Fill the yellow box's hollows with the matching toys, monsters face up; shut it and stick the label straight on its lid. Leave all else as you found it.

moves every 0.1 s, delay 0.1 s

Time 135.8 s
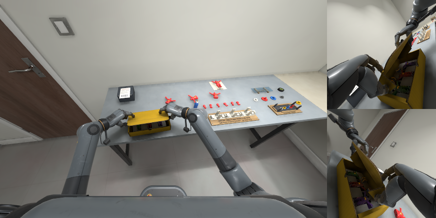C550 R502636352454584529427446542018t517523623i526571625m506544573r487540565e576620249 L450637343535585539447553433020t518478624i526427625m506456575r487460567e425621222 E500550

R506500502510493482500t500507499i499493499m500500497r500500497 L495500499503508520500
R505500501510493482500t500504499i500495499m500500497r500500497 L494500499503508521500m500500497r500500497
R504501500512493484500m500500497r500500497e506496505 L494502498505507520500t499505501i500499500m500500503r500500502
R503505499513493485500t500499500r500501498 L496505497508507519500t500505501
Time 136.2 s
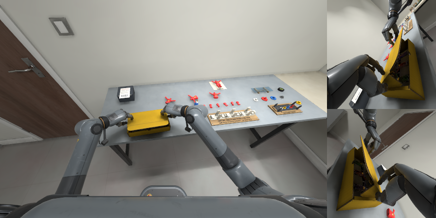C550 R505637353473588539412461527009t517529622i525565624m506544569r487540561e580618252 L447637342514590542426538444012t517472623i525432625m506456571r487460564e418619223 E500550

R502508498514493487500t500494501i501506501m500500506r500500506 L498509497509508517500i500498501m500500503
R503508498513494490500m500500506r500500506 L499509497509507514500
R502505499507497495500i501506501m500500506 L499506499505504508500t500501500i500501500
Ri500502500m500500502r500500502
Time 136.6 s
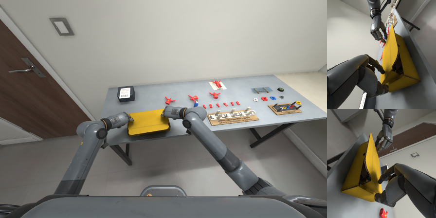C550 R507640353483583553404473512017t517524623i526570625m506544574r487540566e583617252 L445639341499585553414527456019t517477623i526427626m506456575r487460566e414617221 E500550

R499500501i500499500 Li500503499
R500500500 L500500500500500500500i500504499
R500500500
Li500504499
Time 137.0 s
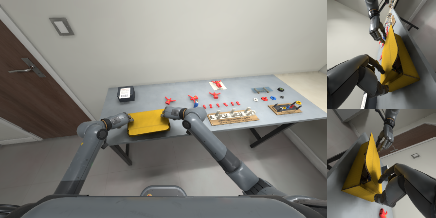C550 R507640353483583553404473512018t517523623i526571625m506544575r487540567e583617251 L446639341499585553414526457018t517477623i526429625m506456575r487460566e414616221 E500550

Li500503500
hold
R501498501t500496500i500504500 Lt500497500i500503500
R503490503t500490500i501509500 Lt500496500i500505500
R503484505498502499500t500485500i501514500 Lt500496500
R498482507494505498500t500483500i502516500 Lt500496500i500506500
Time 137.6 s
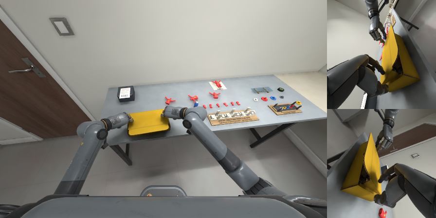C550 R508637354484583553404473513027t517517623i526576625m506544575r487540567e584617253 L446639341499585553414526457014t517475623i526431625m506456575r487460566e414616221 E500550

R492484509490508496500t500482500i502517500 Lt500496500i500507499
R488489509487510495500t500485500i501515500 Li500507499
R485492508485511495500 Lt500497500
R485493508485512495500 L499502500
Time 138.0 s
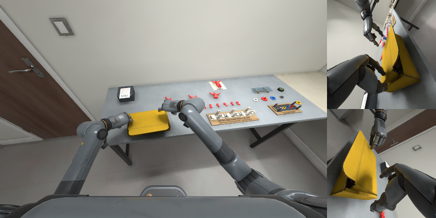C550 R505632356493590543405480526055t517498624i528595625m506544575r487540567e578617260 L446639342499584554414526457009t517471623i525434625m506456575r487460566e414616221 E500550

R485494509486512495500 Lt500495499i499509498m500500497r500500498
R484495509486512495500 Lt500494498i499510497r500500497
R483497509485512495500 Lt500494498i499510497m500500497r500500497
R483500508485511495500e484483531 Lm500500497r500500497
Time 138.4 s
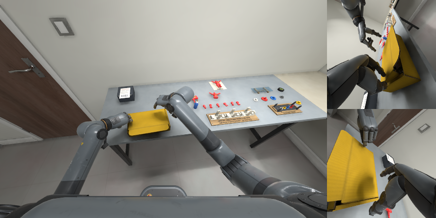C550 R499630359506597522411495545061t517494624i528599625m506544575r487540567e567614273 L446639342499584554414526457002t517466623i525440624m506456573r487460565e414616221 E500550

R482503508486511495500e492477534 Lm500500497r500500497
R483506509486512495500e493474534 Lm500500497r500500497
R481509509486512495500e489472532 Lm500500497r500500497
R480512509486511495500e485471530 Lm500500497r500500497
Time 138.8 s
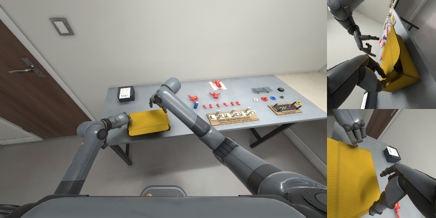C550 R491631363516599495422516561061t517494624i528599625m506544575r487540567e560602290 L445639342499584553414526457000t517463621i524444623m506456569r487460561e414616221 E500550

R479514509485511495500e480469528 Lt500499500m500500497r500499497
R480515510486512496500e472472523 Lm500500497
R482515509488511496500e467478514 Lr500499499
R486515505492508498500e474487506 Lt499506502i500495502m500500510r500501509
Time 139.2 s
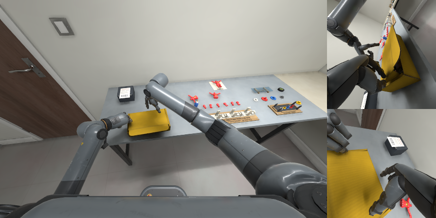C550 R484636366520594473434533567061t517494624i528599625m506544575r487540567e552592299 L446639342499585553414526457000t517462621i524444623m506456565r487459558e414616221 E500550

R491515501496505501500 Li501494502
R498514498501502504500 Lt500505502i501493503
R502511497504500505500 Le495497501
R503506498 Li500495501e479489501
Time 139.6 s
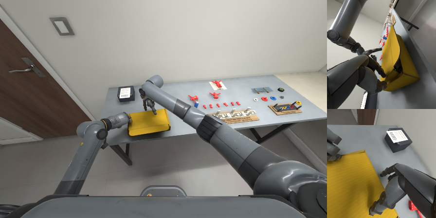C550 R480643366517592465439538570061t517494624i528599625m506544575r487540567e546590300 L446639342499585553414526457002t516467623i525440625m506456575r487460566e414616221 E500550

Le465481503
Li500498500e461476505
L499500500i500499500e463474507
Li500501500e465472509
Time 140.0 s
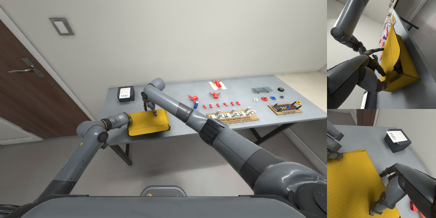C550 R480644366515593467438535571061t517494624i528599625m506544575r487540567e548592298 L446639341498585553414526456005t517468624i525436625m506456575r487460566e402610222 E500550

Li500502500e468472511
Li500503500e473472512
L500500500e476473512
Li500503500e479473513
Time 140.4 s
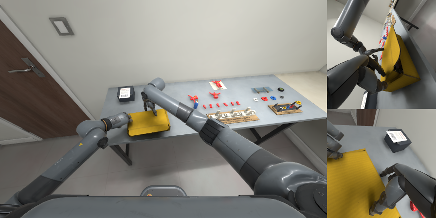C550 R480644366515593467438535571061t517494624i528599625m506544575r487540567e548592298 L445639341498585553414525456005t517468624i525437626m506456575r487460566e388598226 E500550

Li500503499e482475512
L501500500500501500500e485477512
Le488480511
Le490481510
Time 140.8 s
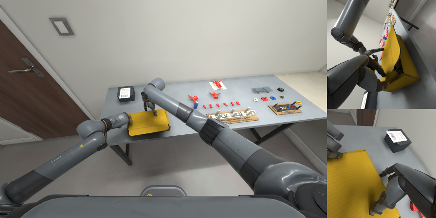C550 R480644366515593467438535571061t517494624i528599625m506544575r487540567e548592298 L445639342498585553414526456004t517468624i525439625m506456575r487460566e381587232 E500550

Le492484510
L500501499e493485509
Le494486509
Le495487509
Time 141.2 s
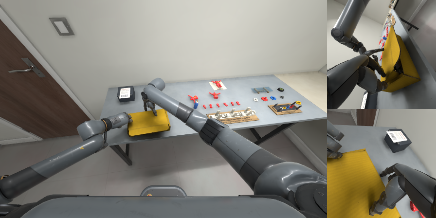C550 R480644366515593467438535570061t517494624i528599625m506544575r487540567e548592298 L445639342498585553414526456003t517468624i525440625m506456575r487460566e377580236 E500550

hold
Le497490508
R501501498502500501500 L500493498i500501499
R502503495504500503500e515509495 L500481496499500499500
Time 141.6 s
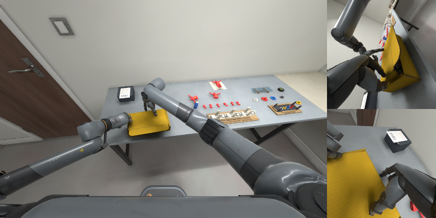C550 R480644366515593467438535571061t517494624i528599625m506544575r487540567e548592298 L445639342498584554414526456003t517468624i525440625m506456575r487460566e375575239 E500550

R503504494503500504500e516508495 L508476491498494496500
L518481484497484493500i500499501
L525489480497476491500
R500502499 L526493479497473489500
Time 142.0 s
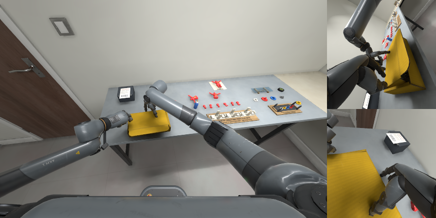C550 R481645364511595471437530572061t517493623i528599625m506544575r487540567e552595297 L450631336496587550424530442003t517468624i525440625m506456575r487460566e378581231 E500550

L528496480496473489500e540561472
L530498481496473489500e547556479
L532500484496473489500
L534504486496473489500
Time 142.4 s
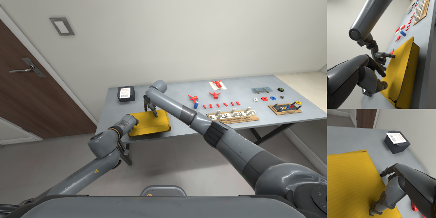C550 R481645364512595470437530572061t516493623i528599625m506544575r487540567e553595297 L460630328493590543454536419004t517468624i525439625m506456575r487460566e392600222 E500550

L536509490495473489500
L538511493496474489500
Rt501501501 L535511496497477490500e556521502
L528509497497482492500
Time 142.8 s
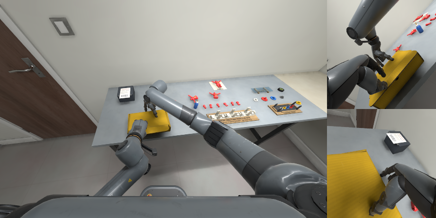C550 R481645364512595470437530572061t516493623i528599625m506544575r487540567e553595297 L475633323493594534497534406004t517468624i525439625m506456575r487460566e420618218 E500550

L517506498498489495500
hold
hold
hold
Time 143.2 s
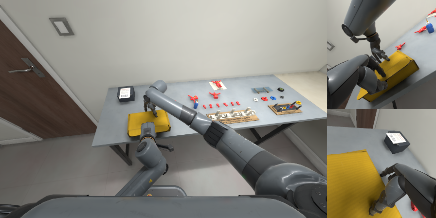C550 R480645364511595470437530572061t517494624i528599625m506544575r487540567e552595297 L483636322494595530517531406004t517468624i525439625m506456575r487460566e432622219 E500550

L500500500
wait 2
R500502499501500500500 L500501500
R501504499502500501500 L498508498
R501505498503500503500e511504497 L497517497500501499500
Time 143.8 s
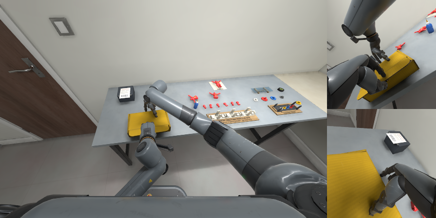C550 R481645364512595471437530572061t517494624i528599625m506544575r487540567e553595297 L483636322494595530516531406004t517468624i525439625m506456575r487460566e432622219 E500550

L498524497
R501503499 L500526498
L501525497501500501500
L501524495503500501500
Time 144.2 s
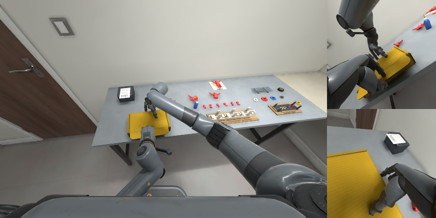C550 R481646364509596473436527572061t517494624i528599625m506544575r487540567e555596296 L482645321495595531516531406004t517468624i525439625m506456575r487460566e429621217 E500550

Rt499500500 L501526494503501501500
R500502502499500499500e501495504 L500526497502501501500
R499500503496500497500t499501500e495489508 L499517505502500501500
R498498503494500494500 L497508512502500501500
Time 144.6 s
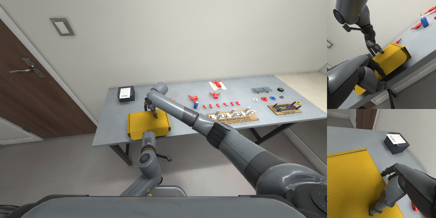C550 R481646364510596473436527572062t517493624i528600625m506544575r487540567e555595297 L483653319495593536515537408002t517468624i525441624m506456575r487460566e427619215 E500550

R497497501493500493500i500496501 L497501515502500500500i501496501
R498497500494499493500 L497499514502499500500i501494501
R498498500495498495500i499490502 L497497512502499501500i501491502
R500499499496498497500i499486503 L497494510503500501500i501487503
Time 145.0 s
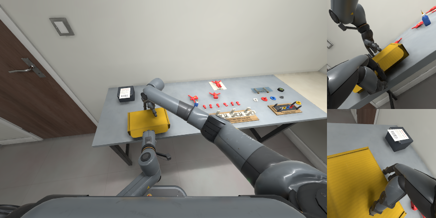C550 R480645365518592465440539570065t516494624i529608622m506544575r487540567e548589301 L482655324494592539515540410000t517468624i524448622m506456575r487460566e427620217 E500550

R500500498496499497500i498483504 L498489507i502485504
R500500497496498496500i498480505 L498485505503499500500i502482505e498501504
R499499498495497495500i498479505 L498483504504499501500i502481505
R499500498495497495500i498477505 L498483504505499501500i502479505
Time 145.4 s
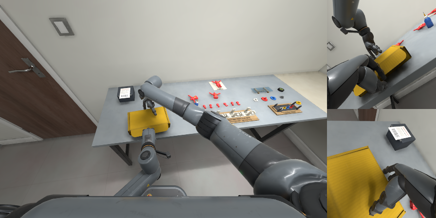C550 R480644366523589460441545567065t516494624i529608622m506544575r487540567e541583303 L482650325493590543515543411000t517468624i524449621m506456575r487460566e426620218 E500550

R499500497496498497500i498476505 L498489504i502477506
Ri498477504 Li502477505
Ri498480503 Li502479504
hold
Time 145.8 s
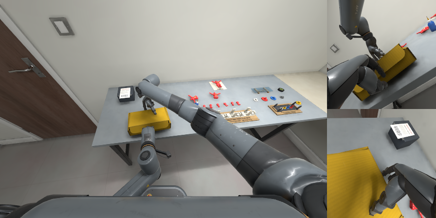C550 R480643366527587457442550565060t516494624i528597625m506544575r487540567e539581303 L482647326493589546515546413004t517468624i525438625m506456575r487460566e426620218 E500550

Li501490502
Ri499491501 Li501492501
Ri499492501 Li501493501
Ri499493501 Li501495501
Ri499494501 Li501496501
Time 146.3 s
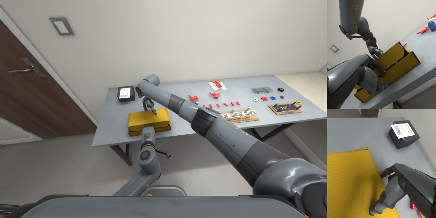C550 R480643366527586457442550565058t516494624i528593626m506544575r487540567e539581303 L482647326493589546515546413007t517468624i525433626m506456575r487460566e426620218 E500550

Ri499494501 L499497502502500501500t500505500i501491500
R500500498499499499500i499495501 L499495502505500501500t500508500i501488499
Ri500496500 L499494504508500501500
R500499499 L498496509509500502500
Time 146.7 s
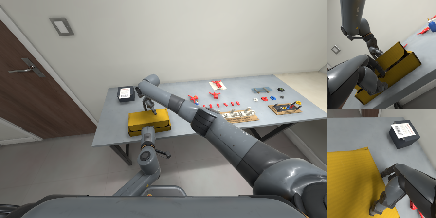C550 R480643366527586457442550564059t516494624i528595626m506544575r487540567e538581303 L481646326492587549514549414011t517472624i525432626m506456575r487460566e425620218 E500550

Rt501500500i500497500 L497497514509500502500i501492500
L497498515509500501500
R501502498501500503500i500499500 L498499511507500501500i501493501
R501504496504501505500t502500500
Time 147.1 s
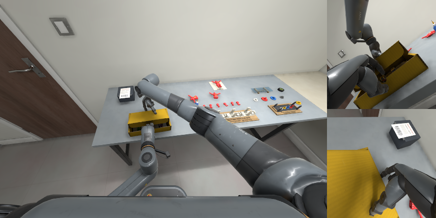C550 R480643366528586457442551564059t516493623i528595626m506544575r487540567e537580303 L481645331490580560513560421016t517476624i526429625m506456575r487460566e423620221 E500550

R503505495506502507500i500500501 L500497501500499500500i501494501
R504507494507502508500i500501500 L501497497499499499500i501495501
R504508494507501508500t503503501i500503500 L502497495499499499500
R504509495507501508500i500503499 L501496493498499499500
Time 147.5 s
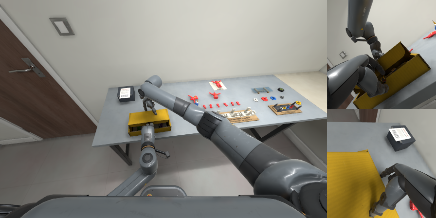C550 R480643365519591464439540569061t516492623i528595626m506544575r487540567e548588301 L481645331490579561513561422015t517476624i525432625m506456575r487460566e423620221 E500550

R504510495507501508500t503503501i500503499 L501493492498500499500
R504510496507501507500 L502489492497500499500
R503509497505501505500t503503502 L501488498495500499500
R502506498504500504500 L499490509494500499500
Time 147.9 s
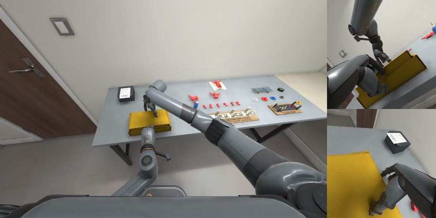C550 R481645365511595471437529572061t517493623i528598625m506544575r487540567e554593298 L481643327491581558513559420015t517476624i525431625m506456575r487460566e423619218 E500550

R501505499503500503500 L498497515494499499500i500499500
L498506513495499499500i500505499
Rt500503501 L499513508495500500500i500506499
Rt499503501 L499515504495500500500
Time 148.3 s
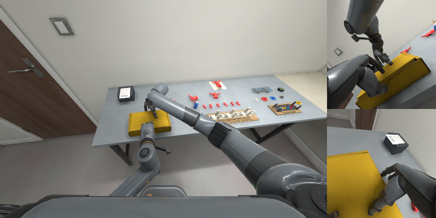C550 R481646364508596474436525573061t519493624i528598625m506544575r487540567e557595296 L481643331492586551515551415018t517476624i526427625m506456575r487460566e427621220 E500550

L499512501496500499500i500503500
Rt498501500 L500507500
Rt498498499 L500498498501500500500i500503500e496499501
L501488496505500501500
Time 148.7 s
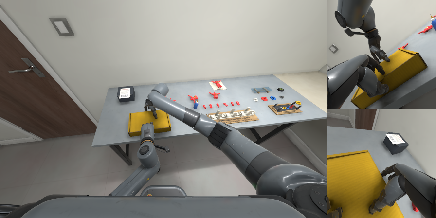C550 R481647364508596475436524573058t518496625i528599625m506544575r487540567e557596296 L480647332493588546515547413016t517476624i526430625m506456575r487460566e427621221 E500550

L502479488508500502500
L505481472509500502500i500500499
L506488469508500501500i500499500
R500499499 L504495482
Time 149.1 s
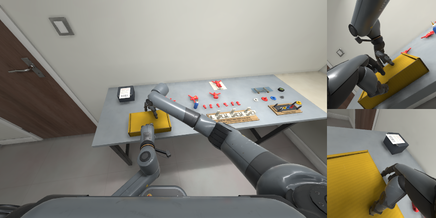C550 R481647364508596475436524573060t517494624i528599625m506544575r487540567e557596296 L481640325491583555514556418015t517476624i525433625m506456575r487460566e424619216 E500550

hold
L500500501
hold
hold
